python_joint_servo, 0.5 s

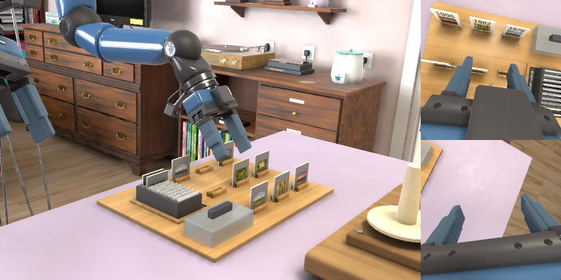R joints 3 6 111 2 -81 146, 585 -229 207, 59 2 -81, 44 -85 30, 94. L joints -2 8 86 2 -55 -3, 622 189 89, 62 -5 -78, -8 -100 0, 59. Torso joints 793. Camera 1096 -548 378, -56 78 -30, 81 59 4
right.servo_j([0.044, 0.102, 1.931, 0.042, -1.406, 2.541])
right.gripper.move(0.094)
left.servo_j([-0.037, 0.132, 1.500, 0.035, -0.962, -0.053])
left.gripper.move(0.059)
torso.move(0.793)

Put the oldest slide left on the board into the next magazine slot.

left.servo_j([0.024, 0.161, 1.458, 0.077, -0.951, -0.125])
